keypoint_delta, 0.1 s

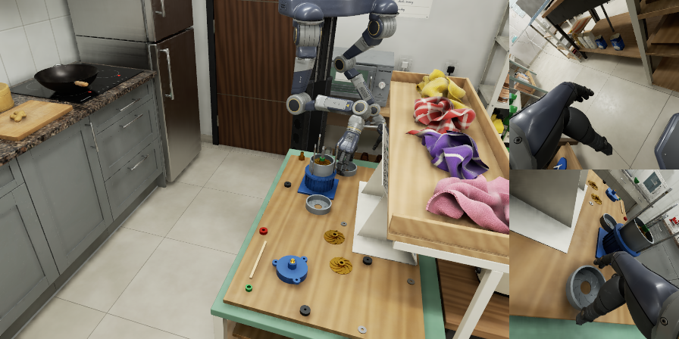R 399 810 1339, -3 100 2, -54 0 -84, 96, tips 15 -12 123, 24 106 124, 6 106 125, -9 40 66, -21 39 59. L 721 986 1772, 0 100 0, -70 0 71, 96, tips 15 12 123, 21 -106 124, 4 -106 125, -13 -107 122, -28 -104 102. Base. Camera 1655, 1 53 85, 100 -2 0

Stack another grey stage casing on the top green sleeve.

R500504500500501500500501500t500501500i501500500m500500500r500500500l500500500 L500500500500500500500500500 B500500500
